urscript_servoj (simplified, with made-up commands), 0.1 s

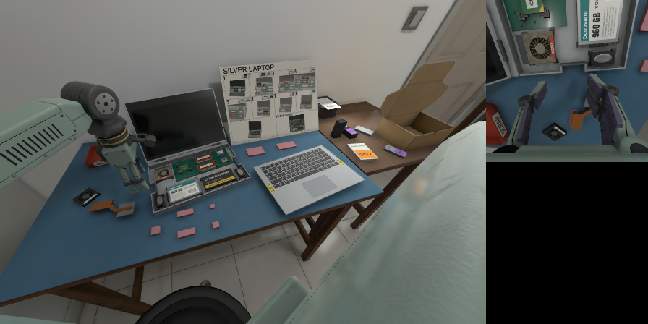R joints -56 110 79 108 70 93 53, 689 -11 66, 4 1 -100, -96 29 -4, 65. Torso joints 530. Base. Head -38 44. Camera 221 -50 464, 57 -44 -69, -61 -79 0
servoj([-0.9750, 1.9142, 1.3864, 1.8822, 1.2266, 1.6158, 0.9163])
rq_move(117)
set_torso([0.530])
set_base([0.000, 0.000, 0.0000])
set_head([-0.6573, 0.7637])

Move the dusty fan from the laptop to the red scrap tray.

servoj([-0.8520, 1.9215, 1.4290, 1.8075, 1.2321, 1.5951, 0.8244])
set_base([0.000, 0.000, 0.0001])
